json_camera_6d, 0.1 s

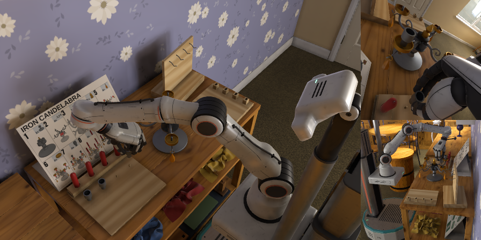R -208 119 1330, -5 70 71, 94 -20 26, 20, tips 21 45 176, 34 87 179, 9 86 178, -14 59 80, -31 59 73. Base. Camera 1154, 1 -69 -72
{"arm": {"position": [-0.208, 0.119, 1.330], "rotation": [-0.329, -0.680, 0.655, 0.943, -0.202, 0.264], "gripper": 0.020, "thumb": [0.021, 0.045, 0.176], "index": [0.034, 0.087, 0.179], "middle": [0.009, 0.086, 0.178], "ring": [-0.014, 0.059, 0.080], "little": [-0.031, 0.059, 0.073]}, "base": [0.000, 0.000, 0.000]}

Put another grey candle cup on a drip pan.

{"arm": {"position": [-0.194, 0.066, 1.309], "rotation": [-0.362, -0.675, 0.643, 0.926, -0.182, 0.330], "gripper": 0.005, "thumb": [0.023, 0.057, 0.173], "index": [0.033, 0.080, 0.176], "middle": [0.008, 0.081, 0.176], "ring": [-0.014, 0.060, 0.079], "little": [-0.030, 0.059, 0.072]}, "base": [0.000, 0.000, 0.000]}
